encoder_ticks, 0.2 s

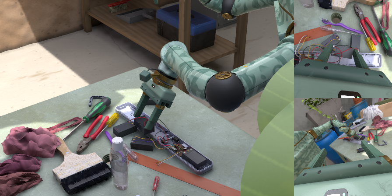R joints 68 33 -17 92 -91 106 -70, 552 -143 287, -15 98 -16, 97 11 -22, 110. L joints 103 52 -96 116 -164 110 69, 584 290 62, 41 33 -85, 61 -79 -1, 65. Torso joints 150. Camera 351 1453 870, 16 -84 -53, -99 -17 -3
2822,2427,1853,3093,1017,3251,1256,110,3222,2635,957,3367,181,3299,2831,65,150

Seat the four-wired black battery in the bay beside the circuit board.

2820,2428,1852,3092,1017,3252,1253,110,3254,2616,909,3379,187,3349,2918,55,151
